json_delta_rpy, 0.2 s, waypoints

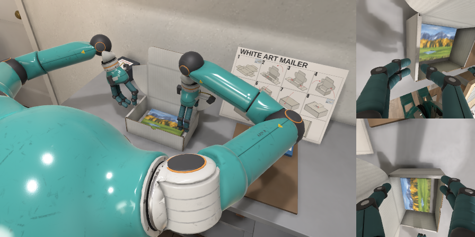R 483 -103 931, 20 0 -98, -98 1 -20, 104, tips 0 -61 147, 12 60 147, -12 60 147. L 480 145 907, -1 -42 -91, -2 -91 42, 20, tips 0 19 146, 12 -18 146, -12 -18 146. Base. Camera -157 -288 1503, 70 25 -67, 38 -92 5

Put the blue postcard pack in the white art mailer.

{"right": {"position": {"x": -0.4, "y": -51.8, "z": -0.7}, "rotation": {"roll": -0.4, "pitch": 1.0, "yaw": -0.5}, "grip": 0.79, "thumb": {"thumb_x": 0.0, "thumb_y": 2.9, "thumb_z": -1.5}, "index": {"index_x": 0.0, "index_y": -3.5, "index_z": -1.0}, "middle": {"middle_x": 0.0, "middle_y": -2.8, "middle_z": -0.9}}, "left": {"position": {"x": -0.3, "y": -0.1, "z": -1.4}, "rotation": {"roll": 0.1, "pitch": 0.1, "yaw": 0.0}, "thumb": {"thumb_x": 0.0, "thumb_y": 0.0, "thumb_z": -0.4}, "index": {"index_x": 0.0, "index_y": -0.3, "index_z": 0.1}, "middle": {"middle_x": 0.0, "middle_y": -0.3, "middle_z": 0.1}}, "base": {"forward": 0.1, "left": 0.1, "turn_left": 0.0}}
